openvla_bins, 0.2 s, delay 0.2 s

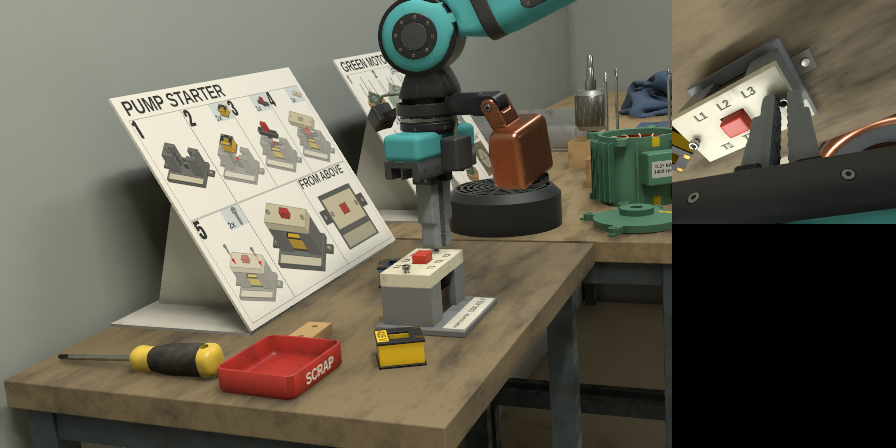R 113 13 1098, 9 98 20, 65 -21 73, 8. Camera 1090, -9 -97 -21

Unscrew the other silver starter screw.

128 128 128 135 207 145 52
